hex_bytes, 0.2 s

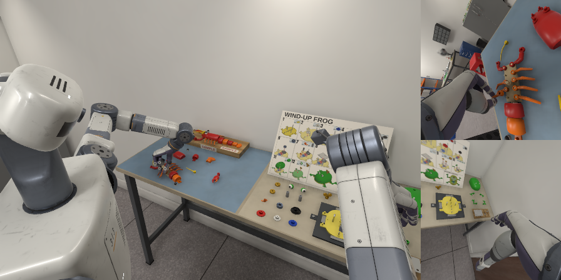R 314 396 364, 0 100 0, 96 0 29, 96, tips 15 -12 123, 21 106 124, 4 106 125, -13 107 122, -28 104 102. L -241 646 911, -14 94 -31, 91 0 -41, 0, tips 15 -39 124, 16 -56 126, 7 -44 66, -10 -42 59, -21 -41 53. Base. Camera 685, -2 48 88, 100 3 0

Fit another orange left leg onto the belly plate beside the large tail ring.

80080080080080080000080080080080080080080080080080080080080080080080182C8178327FD849FFF800800800800800800800800800800800800800800800800800800
